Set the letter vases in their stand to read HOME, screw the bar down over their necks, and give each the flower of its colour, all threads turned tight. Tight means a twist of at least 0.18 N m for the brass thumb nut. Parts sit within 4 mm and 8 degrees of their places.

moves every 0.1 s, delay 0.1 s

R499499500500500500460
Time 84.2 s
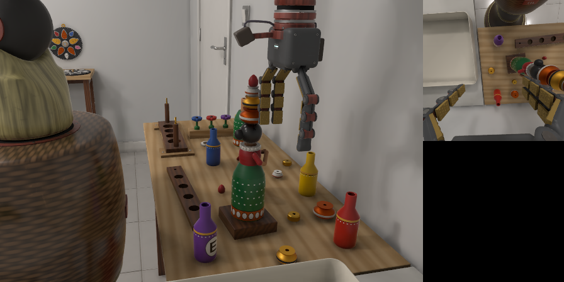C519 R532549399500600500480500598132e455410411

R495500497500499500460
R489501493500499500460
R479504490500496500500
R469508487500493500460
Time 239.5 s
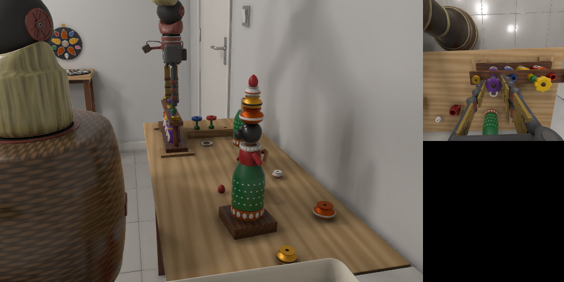C519 R468569552500600501477499597037e439426481

hold
R499499499
R499499499500500500515
hold
hold
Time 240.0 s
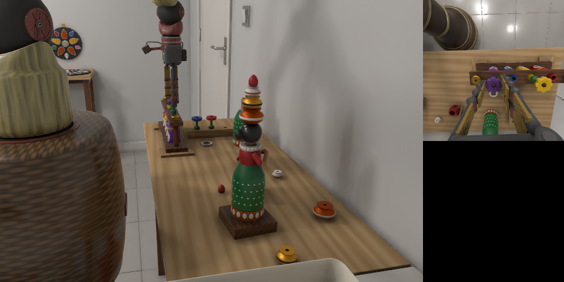C519 R468569552500600501477499597037e439426481

hold
hold
hold
hold
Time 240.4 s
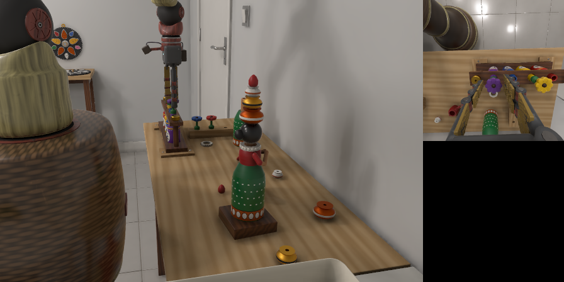C519 R468569552500600501477499597052e439426481

hold
R500491499
R500483499
R500475500
R502471502500501500506
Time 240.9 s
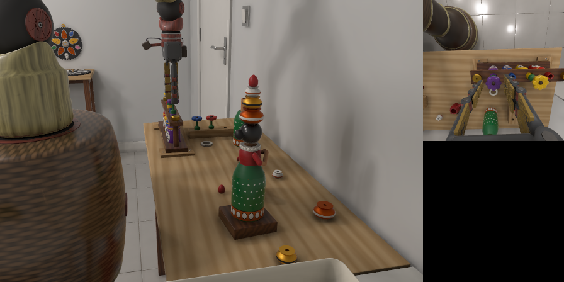C519 R468564552500600501477499597052e438423478

R513477513
R525490525499501500500
R534507532499501500500
R537517536
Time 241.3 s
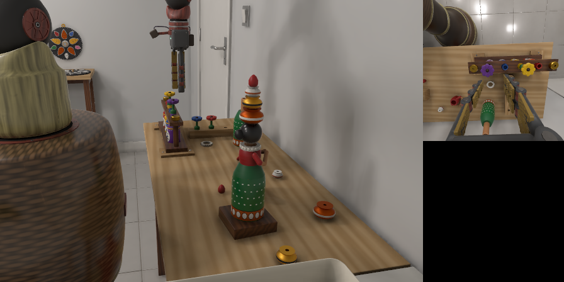C519 R478559561500600500479500598056e443427484

R536521535
R536521534501501499500
R535521533
R532523531501501499500
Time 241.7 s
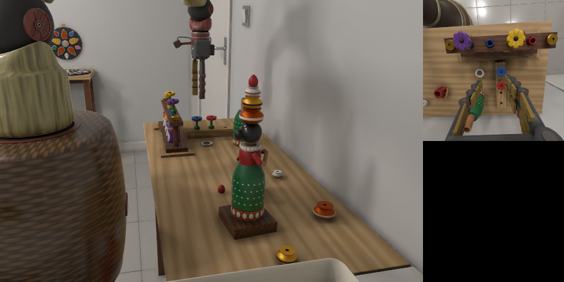C519 R494569577499600499479501598058e453444497

R521528521501501499500
R509531509
R502525502
R499515499
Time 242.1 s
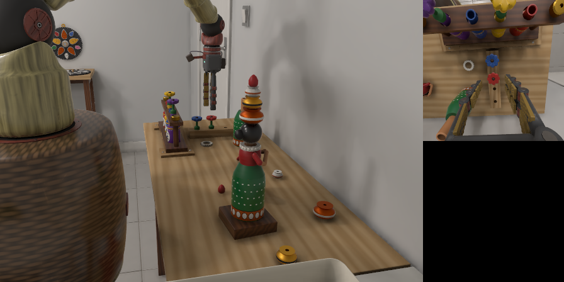C519 R500582583499600499480501598058e458457503

R499506498
hold
R499499499
hold
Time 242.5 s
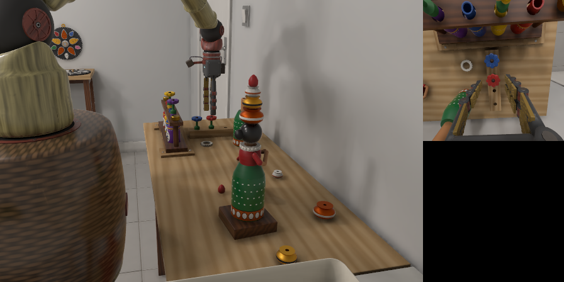C519 R500584583500600500480500598058e458458503

hold
hold
R499497498
hold
hold
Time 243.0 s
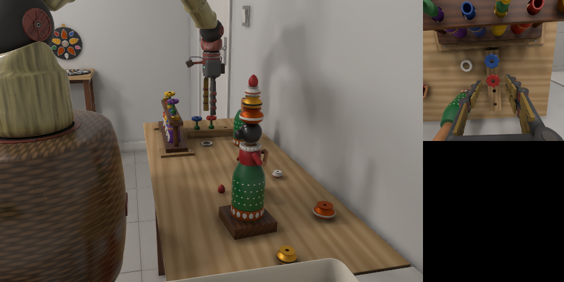C519 R500584583500600500480500598058e458458503

hold
R499506498500499500500
R499513498500498500475
R499517498
R500514500
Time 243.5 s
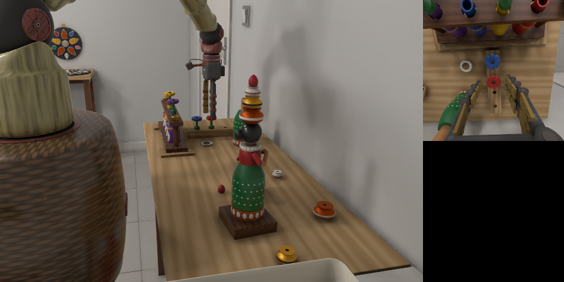C519 R500589583500600499479500598058e459461505

R499508499
hold
hold
hold
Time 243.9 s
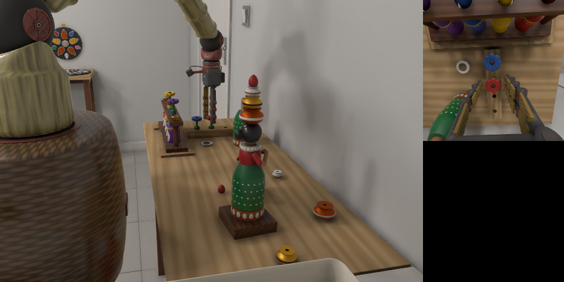C519 R500592583500600500479500598048e459462505

hold
hold
hold
R500491499500500500490
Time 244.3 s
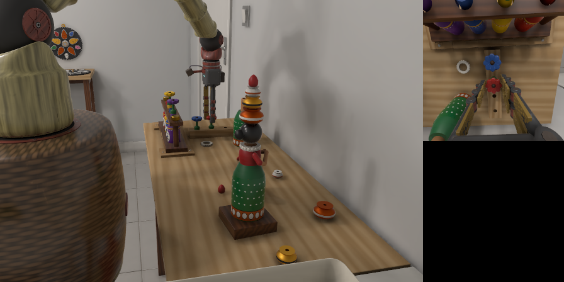C519 R500592583500600500479500598037e459463505

R500483499500500500490
R499475499501499500490
R498471498500498500500
R494463500500495500500
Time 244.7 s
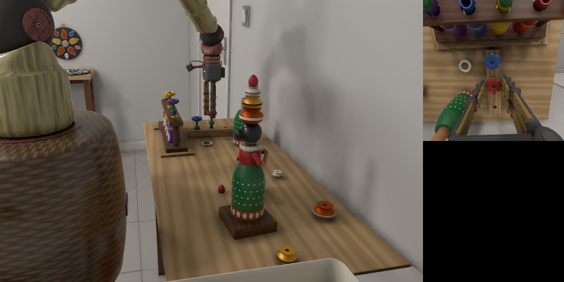C519 R500585583500600500478500597037e458457503

R487458502500491500500
R476457506500484500500
R465461509499478500500
R454470513499472500500
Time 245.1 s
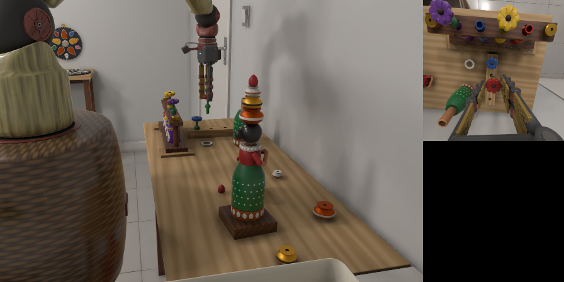C519 R492568585500600501460499592037e451446500

R448477515499468500500
R446481515500471500500
R448483514500476501500
R455487511500483501500
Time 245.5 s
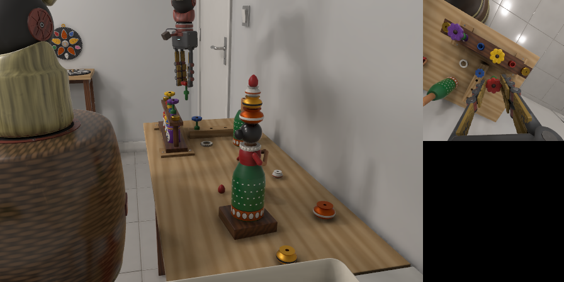C519 R470559592501600500425501566037e439441502

R465494509500490501500
R481503505500495501500
R494510501500497501500
R500508498
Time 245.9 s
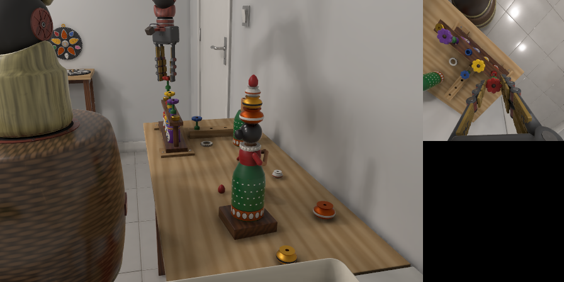C519 R458558596500600499416500554037e435443504

R500501498501500500500
hold
hold
R498503498
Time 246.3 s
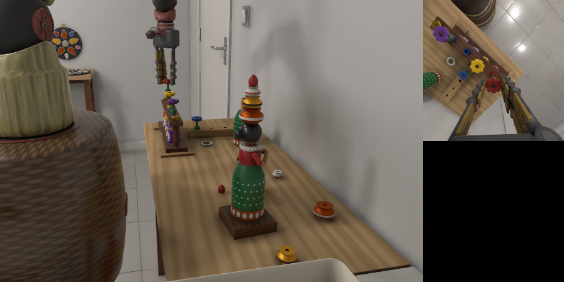C519 R458560596500600500416500554037e435442503

R499509498
R499513498501500499500
R499513499
R499512498
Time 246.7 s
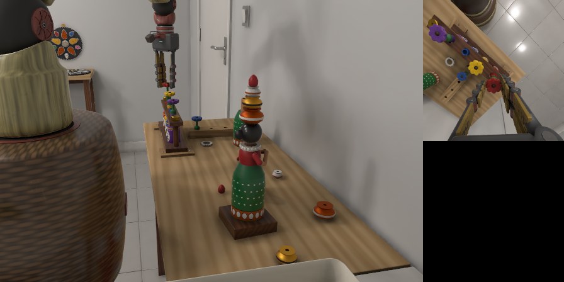C519 R458565596501600501416500554037e435444505

R499511498
R499506499501500500500
hold
R499499498
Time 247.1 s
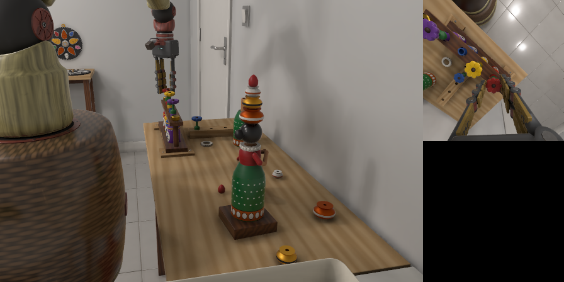C519 R458569596501600501416500554037e435446505

hold
R499499499500500500515
hold
hold
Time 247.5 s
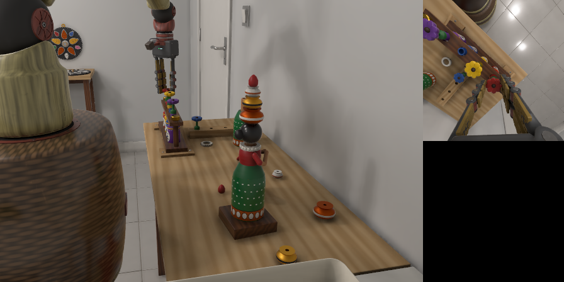C519 R458569596501600501416500554037e435446505

hold
hold
hold
hold
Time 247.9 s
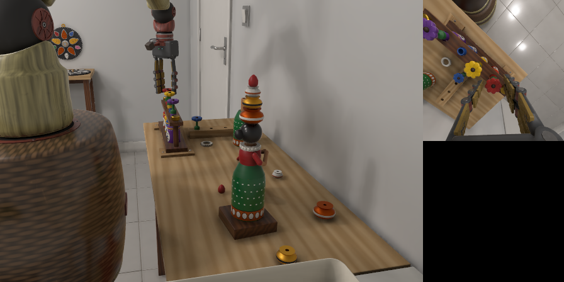C519 R457569596501600501416500554052e435446505

hold
R500490498
R500482498
R503473497500499500500
R510471493499496500506
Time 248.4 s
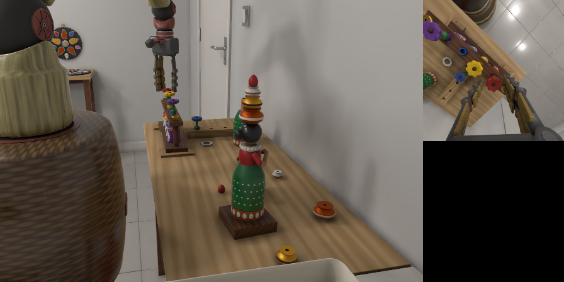C519 R458564595501600501416500554052e435443503

R526479486499491500500
R541493479500485500500
R547506475500477501500
R545516475499472500500
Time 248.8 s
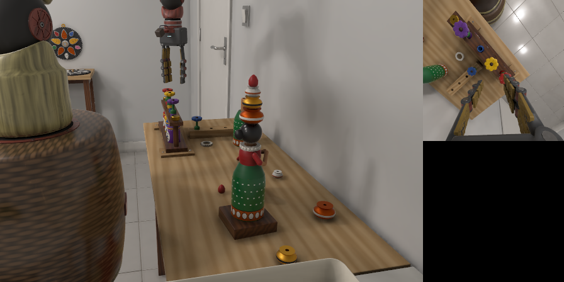C519 R471558589500600501407500538052e442440498

R536528477499473500500
R525537482500478500500
R512540489500486499500
R503537495500492499500
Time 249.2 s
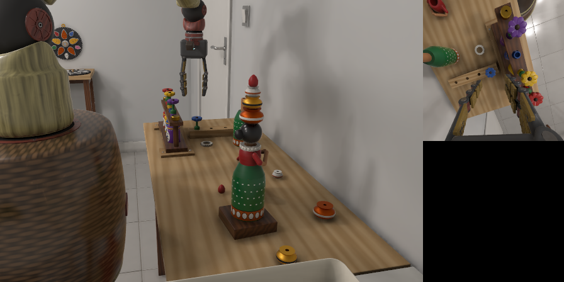C519 R486572581499600501400499502058e450446499

R498528499
R498518499500499499500
R499507498
hold
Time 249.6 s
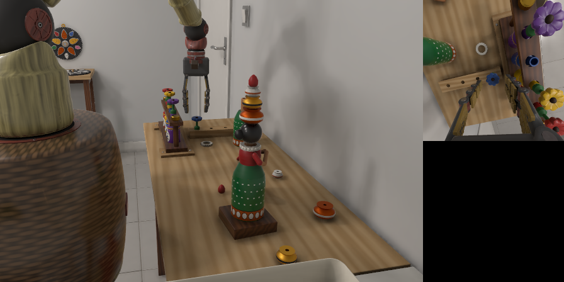C519 R486584580500600500400500497058e451451502

hold
R499498499
hold
hold
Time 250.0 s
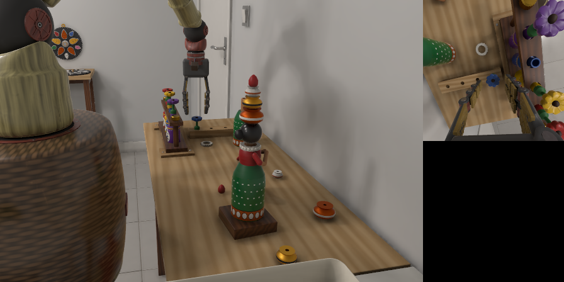C519 R486584580500600500400500497058e451451502

R499498500
hold
hold
hold
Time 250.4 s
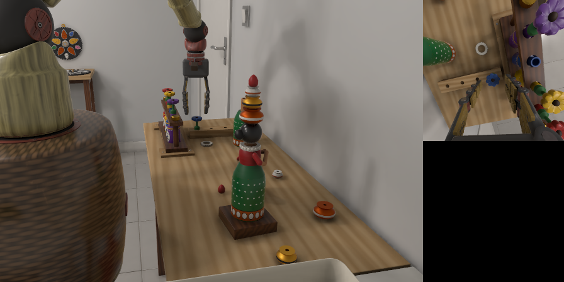C519 R486584580500600500400500497058e451452502

R500501498500495500500
R500505498500490500500
R500510498500488500500
R500512498500488500475
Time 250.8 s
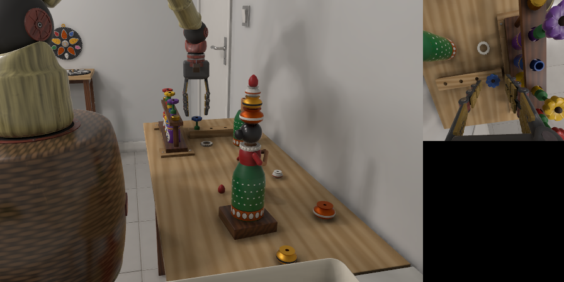C519 R486587580500600500401500486058e452453503

R500512498500492500500
R500510498
R499506498
hold
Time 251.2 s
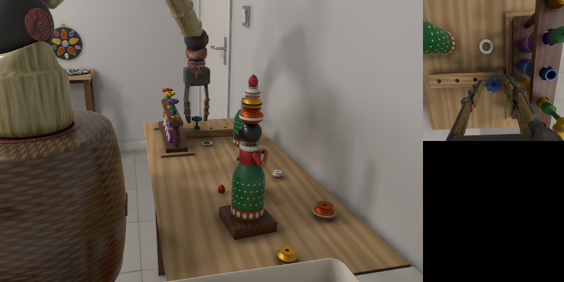C519 R486592580500600500402500479044e452457504

hold
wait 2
R499498499500500500495
hold
hold
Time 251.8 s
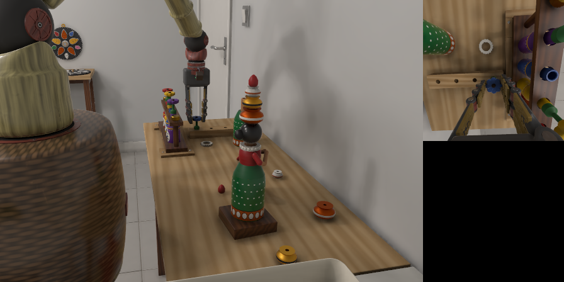C519 R486592580500600500402500479037e452457504

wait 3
R500491499501500500490
R500484499
R499476499500500500500
R498472498
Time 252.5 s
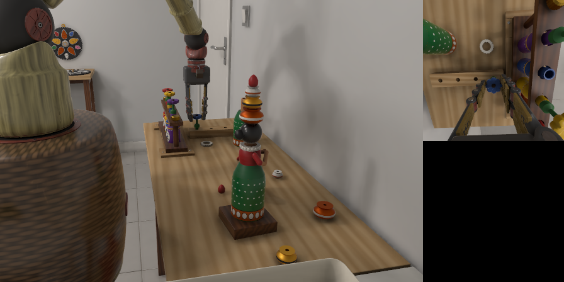C519 R486588580500600500402500479037e452453502

R497465498
R494460495
R485456490
R476456484
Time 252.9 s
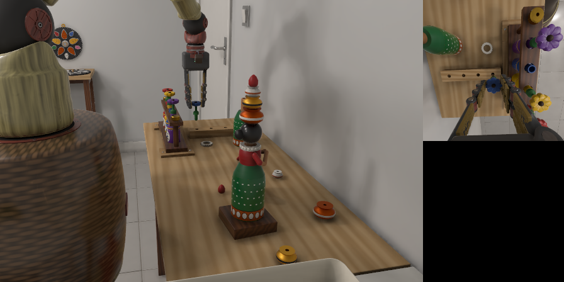C519 R485573579500600501402500479037e448442497

R466463478
R461471475
R463481477
R471490482
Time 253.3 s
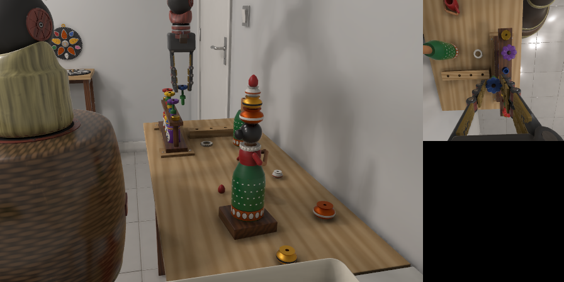C519 R470559570501600501402501479037e438428487

R484502490
R495509497
R500508499
R500502499
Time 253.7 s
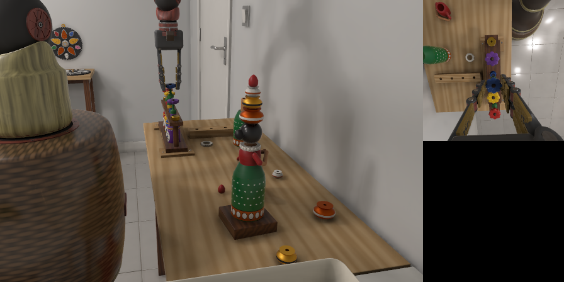C519 R464561567500600500402500479037e437428487

hold
hold
hold
R500503499
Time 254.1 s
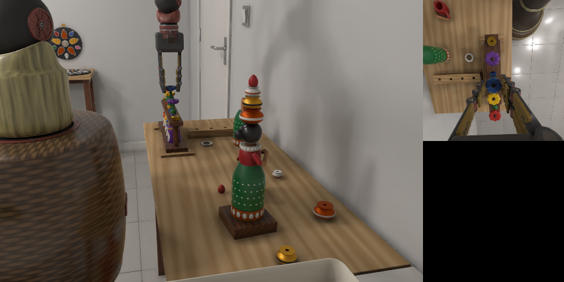C519 R464561566500600500402500479037e437428486

R500508499
R500512498500501500500
R499513498
R499513498
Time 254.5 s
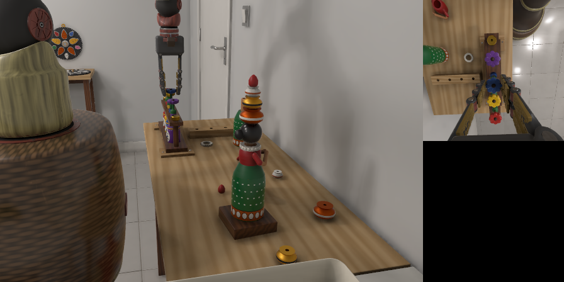C519 R465565567500600500402500479037e438430488

R499510499
R499505499
hold
hold
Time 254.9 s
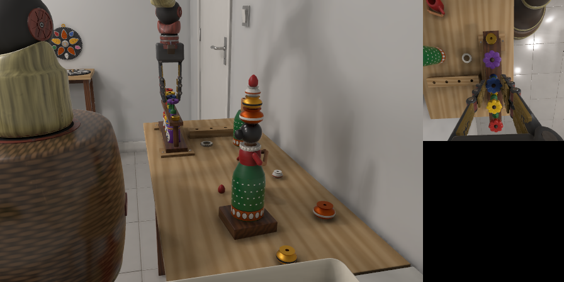C519 R464569567500600500402500479037e438432490

R499499498500500500515
hold
hold
hold
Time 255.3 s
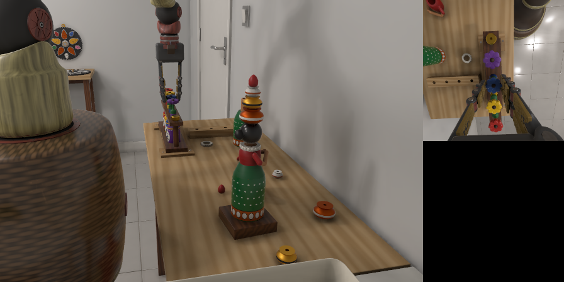C519 R464569566500600500402500479038e438432490

hold
R500498499
hold
hold
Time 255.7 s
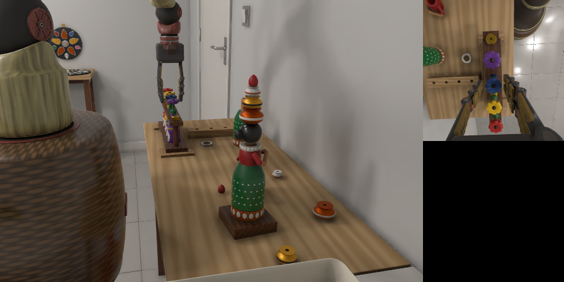C519 R465570566500600500402500479052e438432490

R499498499
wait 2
R499491499
R499482499500500500540
R499473499501500500540
R498468498500500500540
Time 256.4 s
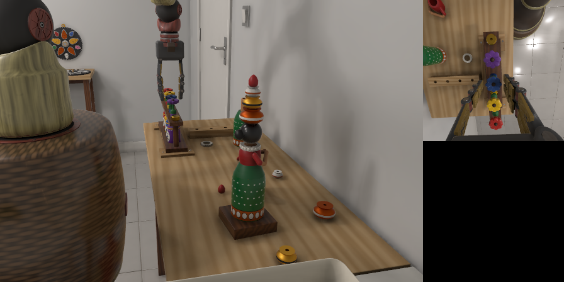C519 R464565567500600500402500479052e437429487

R494461497500500500540
R489458497500500500540
R480462495500500500540
R474471493499500500540
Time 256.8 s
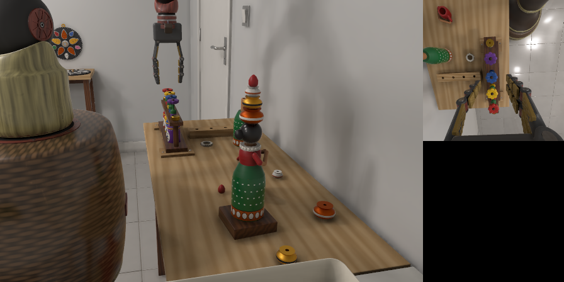C519 R461549566500600501402500479073e433420480

R477481494499500500540
R483489495500500500540
R492496497500500500537
hold
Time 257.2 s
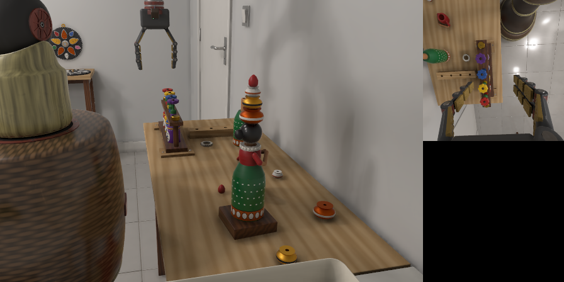C519 R452542564500600500402500479108e429417476

R499498499
hold
hold
hold
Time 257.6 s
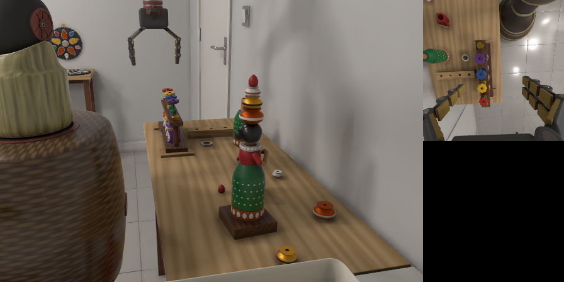C519 R452542564500600500402500479132e429417476

R499498498
hold
hold
hold
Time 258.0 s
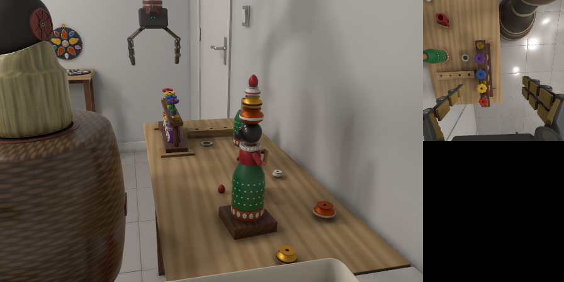C519 R452542564500600500402500479132e429417476

hold
hold
hold
hold
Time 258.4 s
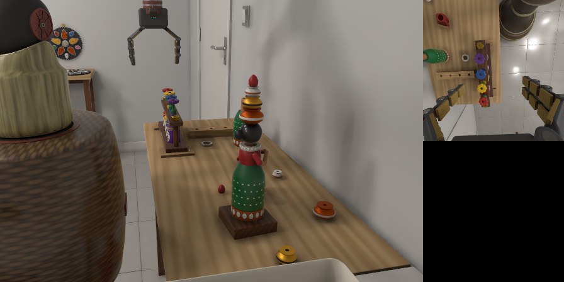C519 R452542564500600500402500479132e429417476

done
